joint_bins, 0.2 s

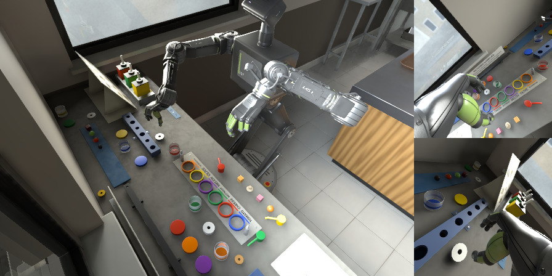R joints 92 13 -101 71 67 -104 127, 574 -128 98, -1 -1 -100, 33 -94 1, 58, tips 15 11 125, 23 86 126, 6 84 125, -10 40 66, -22 39 59. L joints 140 72 -106 113 93 -86 40, 425 330 346, -1 0 -100, -100 0 1, 58, tips 15 -11 124, 24 -83 125, 7 -83 125, -10 -40 66, -22 -39 60. Torso joints 455. Base. Camera 872 785 962, -38 -57 -73, -83 55 1

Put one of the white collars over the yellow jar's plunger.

116 109 127 104 124 132 132 159 128 128 128 128 126 128 128 128 128 128 128 128 128 128 128 128 128 128 128 128 128 129 153 128 128 128 128 128 128 128 128 128 128 128 128 128 128 128 128 128 128 128
